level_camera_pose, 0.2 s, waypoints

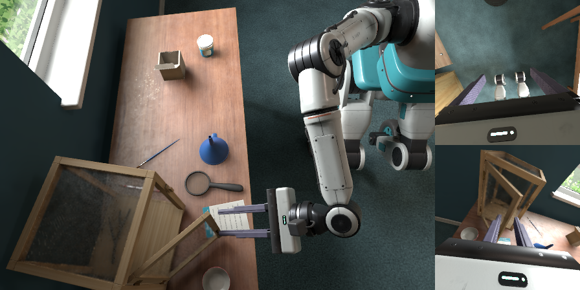R -55 694 122, -90 43 6, -4 -20 98, 36. L 540 584 187, 0 100 0, -100 0 5, 128. Camera 937, -9 90 42, 99 10 0
R486673281410543506496480598036 L635646297500600500400500505128

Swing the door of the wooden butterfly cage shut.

R484674282
